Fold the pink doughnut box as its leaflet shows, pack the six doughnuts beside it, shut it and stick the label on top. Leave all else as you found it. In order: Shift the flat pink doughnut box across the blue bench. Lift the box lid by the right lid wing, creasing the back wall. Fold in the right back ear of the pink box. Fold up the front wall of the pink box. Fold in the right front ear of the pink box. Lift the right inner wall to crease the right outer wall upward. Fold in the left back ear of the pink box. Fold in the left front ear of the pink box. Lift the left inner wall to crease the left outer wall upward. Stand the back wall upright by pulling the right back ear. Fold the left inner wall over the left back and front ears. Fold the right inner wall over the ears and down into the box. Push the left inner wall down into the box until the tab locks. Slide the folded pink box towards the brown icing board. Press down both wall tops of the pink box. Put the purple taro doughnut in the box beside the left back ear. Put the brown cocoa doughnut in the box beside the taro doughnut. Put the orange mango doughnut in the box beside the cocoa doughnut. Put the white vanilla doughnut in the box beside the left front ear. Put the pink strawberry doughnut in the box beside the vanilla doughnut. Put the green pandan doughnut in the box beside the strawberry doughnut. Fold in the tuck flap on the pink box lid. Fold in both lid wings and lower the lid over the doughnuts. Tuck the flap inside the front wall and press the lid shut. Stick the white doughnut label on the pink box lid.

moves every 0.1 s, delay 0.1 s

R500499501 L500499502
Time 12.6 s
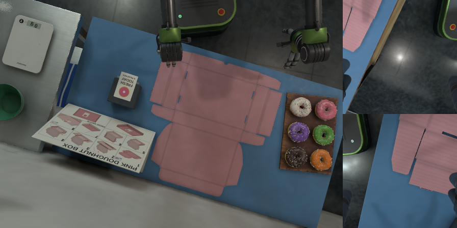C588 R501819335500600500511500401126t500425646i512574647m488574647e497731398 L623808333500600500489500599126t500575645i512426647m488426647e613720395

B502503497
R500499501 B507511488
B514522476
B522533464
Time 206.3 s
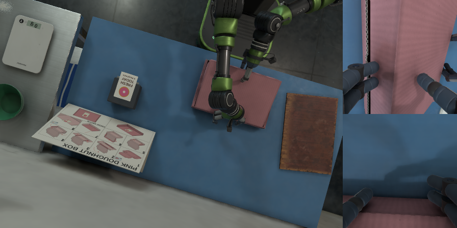C588 R565832257495595470401500517073t500454645i512544646m488545646e554765362 L579811306486588454475452416050t500532645i512464646m488464646e665783387

L499505496483500505500
L499505496484500505500
L499504496488501504500
hold
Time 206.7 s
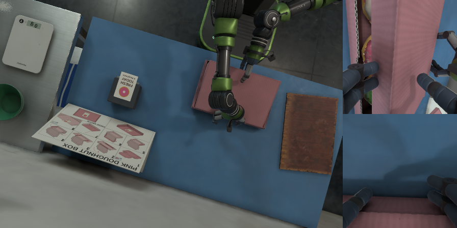C588 R565832256495595470401500517074t500454646i512544646m488545646e554765361 L579812305482577439478437426050t500532645i512465646m488465646e670782389

L499502497497500501500i500503500
hold
Rt500500499
hold
L500500498
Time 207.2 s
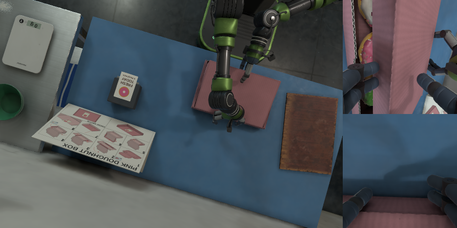C588 R565832256495595470401500517073t500454645i512544646m488545646e554765361 L579812305481575437478434428050t500532645i512465646m488465646e671782390

Rm500500501
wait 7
Rm500499499
hold
hold
Rt500499501
hold
hold
hold
hold
Rt500500499
hold
hold
Rm500500501
hold
Rt500501500m500500501
L500504498498500501500
L500509499495499501500
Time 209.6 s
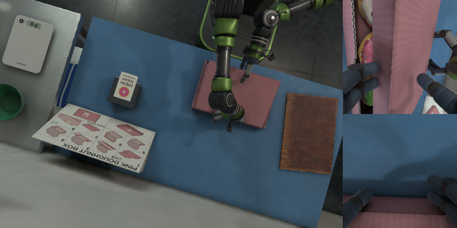C588 R565832256495595470401500517074t500454645i512544646m488545647e554765361 L579812305481575437478434428050t500532645i512465646m488465646e671782390

L501513500
Rm500500499 L501515502498499500500
L501514503503500499500
Rt500499500 L501514503507500498500
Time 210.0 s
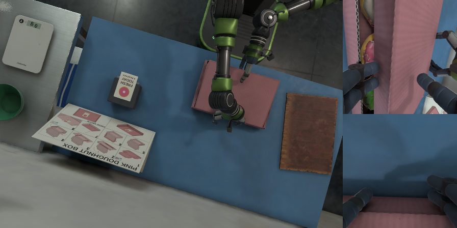C588 R565832256495595470401500517073t500454645i512544646m488545647e554765361 L579816306481573435479432430049t500532645i512465646m488465646e672782390

L502513504511500497500
Rm500499500 L502513504514500496500
L501510504512500496500t500496500i500505500m500505500
hold
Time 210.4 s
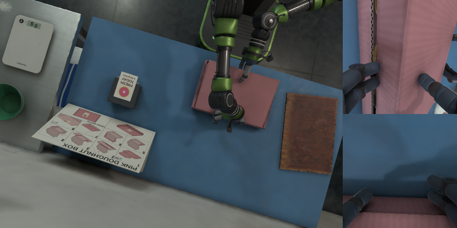C588 R565832256495595470401500517074t500454645i512544646m488545646e554765362 L579820307483582445477442422050t500533645i512465646m488465646e671782390

hold
Lt500495499i500503500m500503500
hold
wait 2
L501502502506499498500
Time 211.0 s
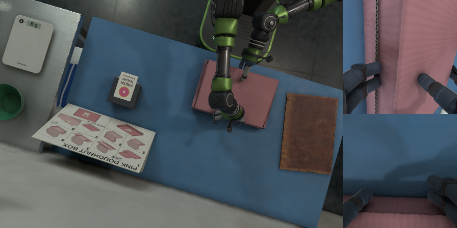C588 R565832256495595470401500517074t500454645i512544646m488545646e554765362 L579821308484584448476446420047t500532645i512468646m488468646e670782389

L502503503511499496500t500496500i500502500m500502500
L502504504515499495500t500499500i500501500m500501500
L502505504517500495500i500500499m500500499
L501506505519500494500i500499500m500499500
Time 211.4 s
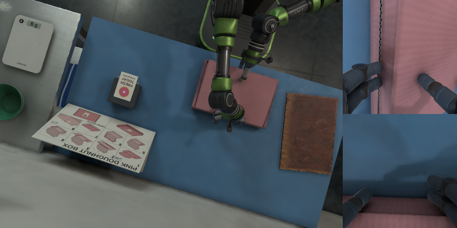C588 R565832256495595470401500517074t500453645i512544646m488545646e554765362 L580822309488590458475456414046t500533645i512469646m488470646e668782388

Rt500501500 L501506504521500493500t500499500m500498500
L501509503522500493500t500499500
L501511502520500494500t500499500i500499500
L501510501514500496500
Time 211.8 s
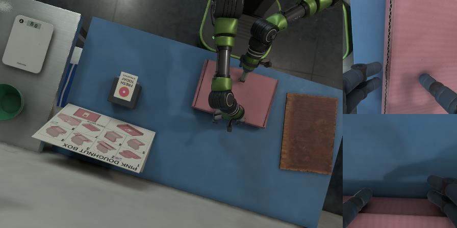C588 R565832257495595470401500516074t500454645i512544646m488545646e554765362 L580824310494598480473480406050t500535645i512468646m488468646e661783385

L500505501
L500502501503500499500
L500501502t500497499
hold
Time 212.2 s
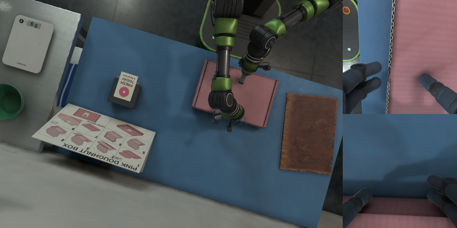C588 R565832257495595470401500516074t500454645i512544646m488545646e554765362 L580826311497599490472489405050t500535645i512468646m488468646e658782382

hold
R499481499t500503500i500499500m500498500 L502487497503495502500t500497501i500502501m500501501
R496463498t500504500i500497500m500497500 L505475493505490504500t500497500i500502500m500502500
R491451500499498502500t500510500i500492500m500493500 L507471488508484507500t500493499i500506499m500507499
R484454505498496504500t500511499i500490500m500491500 L509478486510480508500t500491498i500508498m500509498
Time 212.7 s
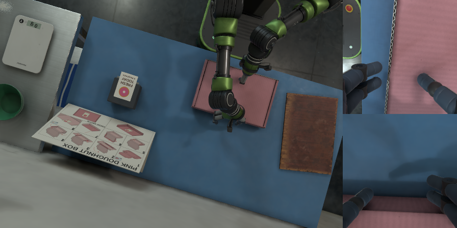C588 R564827256495595470401500516070t500456645i512543646m488543646e554765362 L581823310496600492477491403046t500532645i512469647m488468647e657782381

R473466515497492509500t500501500i500498500m500498500 L511486483512475510500t500501501i500500501m500500501
R462477524496489513500t500499500i500500501m500499500 L512491480513472511500t500497500i500503500m500502500
R453488533496485517500i500501500 L514494478515469512500t500500502i500501501m500501501
R447494538495484519500t500501500 L515495477516467513500t500498500i500502500m500502500
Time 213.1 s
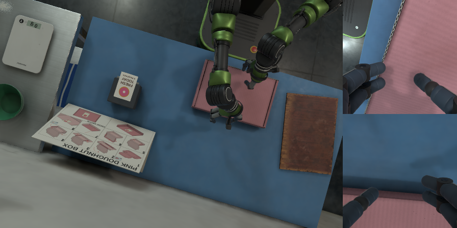C588 R556815260490594466401493509059t500462645i512538646m488538646e552768366 L584817305485599503504503400038t500528645i512473646m488473646e654782378

R444498540495482520500t500504500i500497500m500497500 L516496476516466513500t500493499i500506499m500506499
R443500541494482520500t500503500i500497500 L516497476516466513500t500496500i500504500m500504500
R443500541494482520500t500505500i500496500m500496500 L516497477516466513500t500497501i500504501m500504501
R443501542494482520500t500502500 L516497477516466513500t500500501i500500501m500500501
